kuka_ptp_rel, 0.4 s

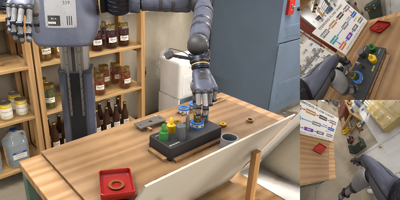R joints 113 21 -87 105 -104 91 -96, 507 -4 1224, 0 0 -100, 100 0 0, 96, tips 15 -12 123, 21 106 124, 4 106 125, -13 107 122, -28 104 102. L joints 64 89 -83 103 66 -36 31, 492 495 962, 2 0 -100, -100 -7 -2, 60, tips 14 -7 124, 24 -82 125, 6 -82 125, -10 -41 65, -21 -39 59. Torso joints 763. Base. Camera 1510 294 1445, -92 4 -40, 4 100 0

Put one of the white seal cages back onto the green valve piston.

R: PTP_REL {A1 0.05, A2 -0.17, A3 0.01, A4 -0.10, A5 0.03, A6 0.07, A7 0.04}
L: PTP_REL {A1 3.51, A2 8.53, A3 1.37, A4 8.71, A5 0.77, A6 -5.70, A7 4.25}
L: GRIP(55.0)
L: SET_thumb({thumb_x 0.3, thumb_y -1.7, thumb_z 0.2})
